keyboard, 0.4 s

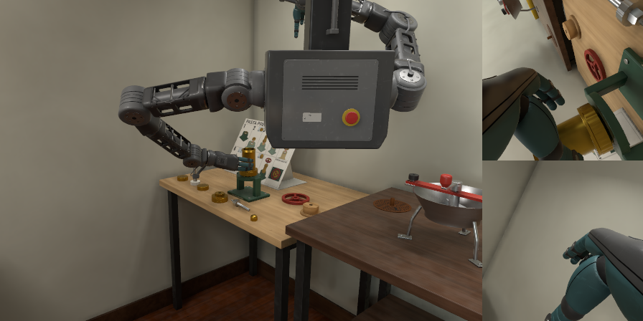R 229 -130 1642, 0 85 52, 20 -51 84, 96, tips 15 -12 123, 21 106 124, 4 106 125, -13 107 122. L 2 418 1542, 56 23 79, -81 -2 58, 74, tips 15 -2 124, 21 -91 126, 5 -91 125, -12 -91 122. Base. Camera 564, 0 25 97, 100 0 0

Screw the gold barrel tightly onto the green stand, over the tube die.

L> a1 s1 thumb 0 1 0 index 1 -2 0 ring 0 3 -1
